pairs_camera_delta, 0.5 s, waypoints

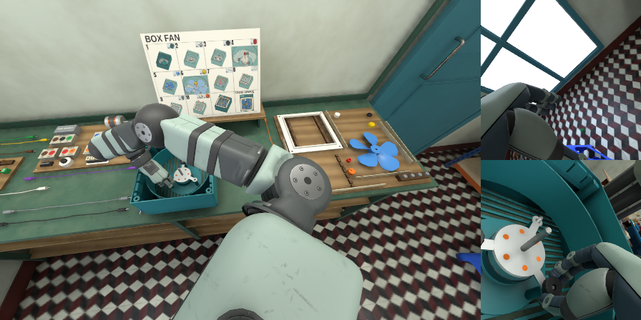R -279 81 631, -1 54 84, 77 54 -34, 19, tips 13 24 104, 20 55 105, 5 55 104, -8 36 46. L -392 687 114, 0 54 84, 95 -26 17, 81, tips 13 10 103, 18 -89 104, 3 -89 105, -11 -90 102. Base. Head -57 57. Camera 638, 0 -54 -84

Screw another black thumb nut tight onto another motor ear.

R: position x=+0 y=+0 z=-1 rotation rx=+0.3 ry=-24.1 rz=-37.3 grip=+6 thumb thumb_x=-1 thumb_y=-4 thumb_z=+0 index index_x=+0 index_y=+4 index_z=+0 middle middle_x=+0 middle_y=+4 middle_z=+0 ring ring_x=+0 ring_y=+0 ring_z=+0 | L: position x=+0 y=+0 z=+0 rotation rx=+0.0 ry=+0.1 rz=+0.2 | base forward=-1 left=+0 turn_left=+0.0 | head pan=+0.7 tilt=+0.0
